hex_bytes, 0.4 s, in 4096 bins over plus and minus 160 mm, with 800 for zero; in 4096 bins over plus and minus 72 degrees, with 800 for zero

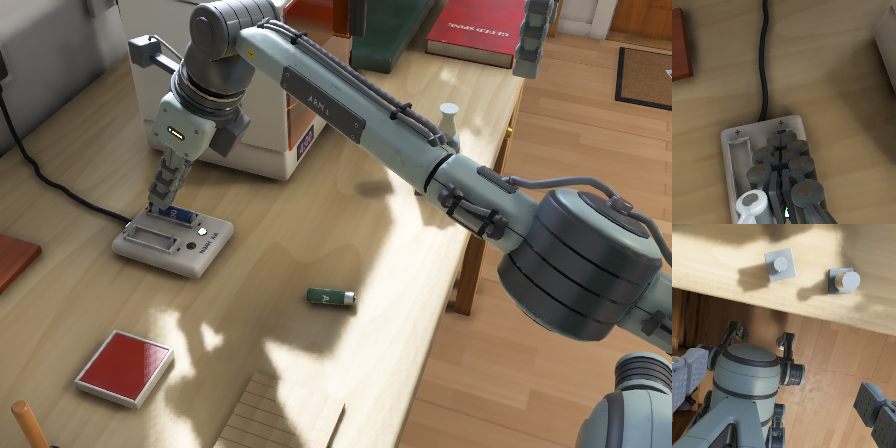R 213 354 669, 0 100 0, 35 0 94, 116. L -183 499 601, -41 89 17, 38 0 92, 0. Camera 1433, 1 67 74, 100 -1 0

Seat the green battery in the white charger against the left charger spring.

8008008008008008000007427C45DD71E7E79BEB95
